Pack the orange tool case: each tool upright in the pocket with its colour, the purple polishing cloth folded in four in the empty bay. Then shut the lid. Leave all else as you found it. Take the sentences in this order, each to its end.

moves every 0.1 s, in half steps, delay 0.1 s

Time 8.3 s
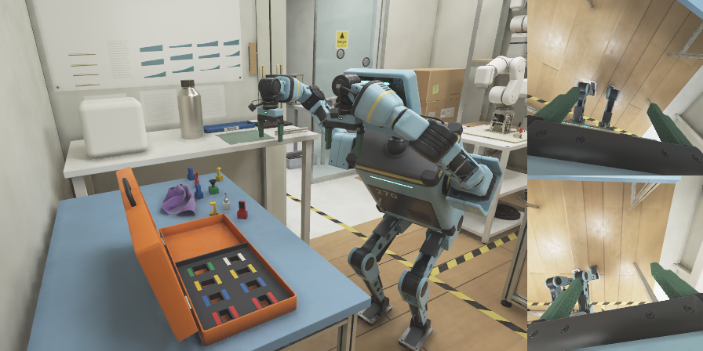C520 R506582591500600499434501575110e557547645 L565578516500600500434500575110e617558470

hold
R500496500 L500496500
R502490501e493498506 L502490501e501490503
R502480501e490492509 L501480503e503480503
R501470503e492480510 L501470503e504470506
R501462503e493470508 L502462501e506462507
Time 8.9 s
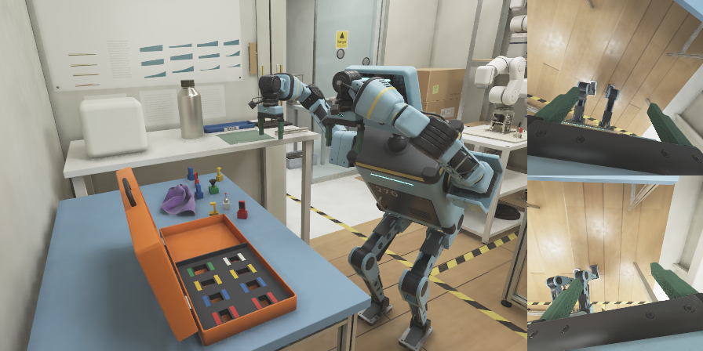C520 R506579591500600499434501575110e556546646 L565574516500600500434500575110e617556471

R502454501499500502500e495462507 L502454501499500502500e507456509
R500448500e497458503 L500448500e508452512
R500448500e496458499 L500448500e507452514
R500458500e497460501 L500458500e507458509
R500464500e499460502 L500464500e506462507
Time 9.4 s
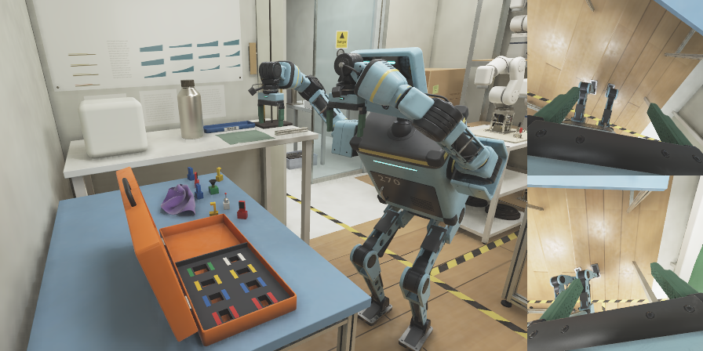C520 R507565591499600498434501575110e555536647 L566561516499600500434499575110e619544474

R500462500e499460502 L500460500e505460509
R500458500e498460499 L500458500e507458509
R500460500e498460499 L500460500e505460509
R498464499e500462500 L500464500e506462507
R498464499e500464500 L500464500e506462507
